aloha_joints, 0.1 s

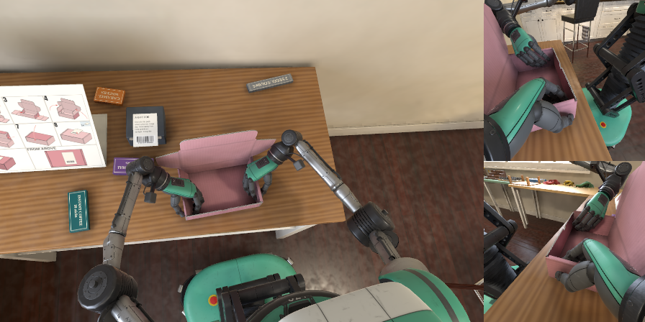R joints 44 16 -44 58 90 -94 -55, 401 -44 39, -58 9 -81, 2 100 9, 3, tips 19 34 123, 22 52 126, 3 52 125, -13 52 120, -28 54 108. L joints 51 38 -63 64 109 -91 -64, 392 180 39, -56 -2 -83, 0 100 -3, 22, tips 16 -28 124, 21 -64 125, 4 -67 125, -13 -70 121, -27 -69 109. Torso joints 302. Base. Camera 203 191 1105, 28 -19 -94, -23 -97 13
[0.898, 0.668, -1.104, 1.120, 1.911, -1.580, -1.108, 0.23, 0.016, -0.028, 0.124, 0.021, -0.064, 0.125, 0.004, -0.067, 0.125, -0.013, -0.070, 0.121, -0.027, -0.069, 0.109, 0.765, 0.285, -0.763, 1.018, 1.573, -1.633, -0.961, 0.03, 0.019, 0.034, 0.123, 0.022, 0.052, 0.126, 0.003, 0.052, 0.125, -0.013, 0.052, 0.120, -0.028, 0.054, 0.108, 0.302, 0.000, 0.000, 0.000]

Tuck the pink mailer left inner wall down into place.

[0.907, 0.604, -1.121, 0.994, 1.915, -1.623, -1.131, 0.22, 0.015, -0.029, 0.124, 0.021, -0.065, 0.125, 0.004, -0.065, 0.125, -0.013, -0.069, 0.121, -0.028, -0.069, 0.109, 0.790, 0.239, -0.764, 0.857, 1.591, -1.664, -0.988, 0.00, 0.020, 0.067, 0.107, 0.019, 0.032, 0.115, 0.005, 0.042, 0.120, -0.012, 0.050, 0.120, -0.028, 0.054, 0.108, 0.301, 0.000, 0.000, -0.001]
